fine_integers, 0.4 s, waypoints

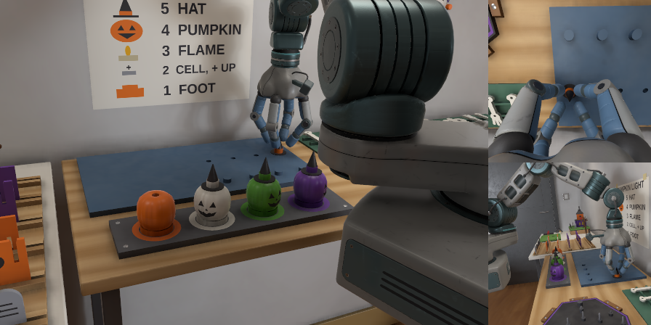R 555 -150 46, 0 0 -100, 90 43 0, 30, tips 0 -24 158, 24 0 157, 0 24 158, -24 0 157. Camera -85 557 377, 67 -63 -38, -67 -74 4
55530,-14967,4620,-16796,-26512,-2,2951,0,-2431,15767,2403,0,15734,0,2421,15753,-2399,0,15740

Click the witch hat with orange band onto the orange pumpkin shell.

55536,-14975,3010,-16810,-26523,-3,2986,0,-2398,15749,2380,0,15697,0,2415,15745,-2390,0,15731
